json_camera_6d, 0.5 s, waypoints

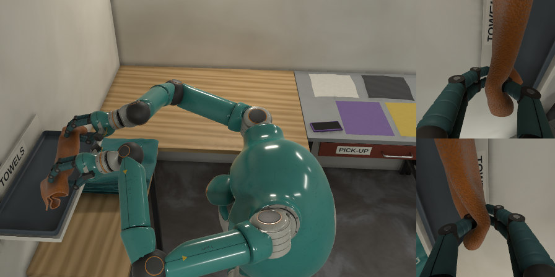R -429 -16 1283, -94 26 22, -34 -72 -60, 2, tips 0 -14 146, 12 5 148, -12 6 147. L -428 106 1138, -94 26 21, 33 73 59, 2, tips 0 20 144, 12 1 145, -12 2 146. Base. Camera 2074, 0 -78 -63
{"right": {"position": [-0.429, -0.016, 1.283], "rotation": [-0.001, 0.638, -0.770, -0.338, -0.725, -0.601], "gripper": 0.002, "thumb": [0.000, -0.014, 0.146], "index": [0.012, 0.005, 0.148], "middle": [-0.012, 0.006, 0.147]}, "left": {"position": [-0.428, 0.106, 1.138], "rotation": [0.005, -0.632, 0.775, 0.335, 0.731, 0.594], "gripper": 0.002, "thumb": [0.000, 0.020, 0.144], "index": [0.012, 0.001, 0.145], "middle": [-0.012, 0.002, 0.146]}, "base": [0.000, 0.000, 0.000]}

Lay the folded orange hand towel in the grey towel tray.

{"right": {"position": [-0.543, -0.019, 1.339], "rotation": [-0.042, 0.636, -0.771, -0.384, -0.723, -0.575], "gripper": 0.000, "thumb": [0.000, 0.015, 0.131], "index": [0.012, -0.017, 0.136], "middle": [-0.012, -0.016, 0.136]}, "left": {"position": [-0.558, 0.102, 1.192], "rotation": [0.047, -0.629, 0.776, 0.381, 0.729, 0.568], "gripper": 0.000, "thumb": [0.000, 0.000, 0.135], "index": [0.012, 0.017, 0.136], "middle": [-0.012, 0.019, 0.136]}, "base": [0.000, 0.000, 0.000]}
